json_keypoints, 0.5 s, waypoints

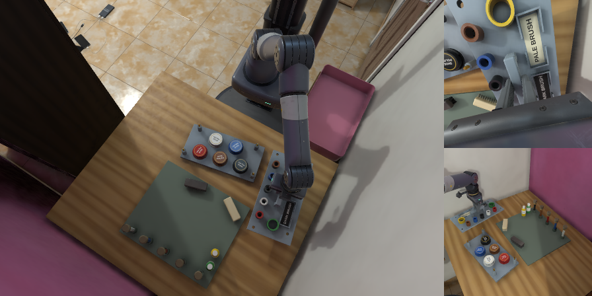R 551 283 127, 1 0 -100, -9 100 0, 18. Base. Camera 824 169 1116, -31 -14 -94, -44 90 1
{"arm": {"points": [550.0, 282.7, 247.2, 552.4, 264.0, 127.2, 548.9, 301.5, 127.2]}, "base": [0.0, 0.0, 0.000]}

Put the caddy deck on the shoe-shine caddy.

{"arm": {"points": [535.7, 224.6, 285.1, 540.7, 215.8, 165.1, 531.6, 233.8, 165.1]}, "base": [-0.1, -0.1, 0.000]}
